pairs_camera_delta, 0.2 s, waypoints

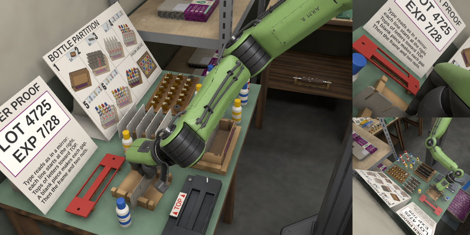R -76 137 843, 5 58 81, -86 -39 33, 0, tips 15 38 125, 17 49 125, 6 43 71, -10 40 63. Base. Camera 688, -5 -78 -62

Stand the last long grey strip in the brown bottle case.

position x=-2 y=-35 z=-28 rotation rx=+0.3 ry=-0.4 rz=+0.1 grip=+1 thumb thumb_x=+1 thumb_y=+13 thumb_z=-5 index index_x=+1 index_y=-7 index_z=-3 middle middle_x=+0 middle_y=+0 middle_z=-4 ring ring_x=+0 ring_y=+0 ring_z=-4 | base forward=+0 left=+0 turn_left=-0.1
